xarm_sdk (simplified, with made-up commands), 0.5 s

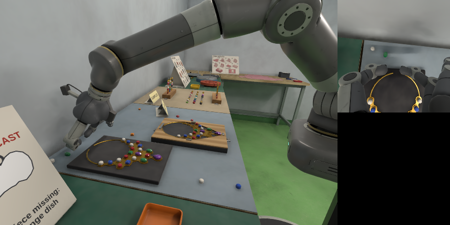R 721 448 849, 45 9 -89, 36 -93 9, 29, tips 0 -27 158, 30 125 157, 0 25 160, -30 125 157. Base. Camera 217 747 1134, 50 -80 -33, -84 -54 5
arm.set_servo_cartesian([720.8, 447.7, 849.3, 174.2, -26.9, 24.0])
arm.set_gripper_position(161)
arm.move_thumb(0.0, -27.5, 158.1)
arm.move_index(30.3, 124.7, 157.0)
arm.move_middle(0.0, 24.7, 159.9)
arm.move_ring(-30.3, 124.5, 157.1)
base.move(0.0, 0.0, 0.0)

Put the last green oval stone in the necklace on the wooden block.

arm.set_servo_cartesian([750.4, 484.2, 831.5, 173.4, -31.3, 24.9])
arm.set_gripper_position(160)
arm.move_thumb(0.0, -27.6, 158.3)
arm.move_index(30.3, 124.9, 157.3)
arm.move_middle(0.0, 24.3, 160.4)
arm.move_ring(-30.3, 124.2, 157.4)
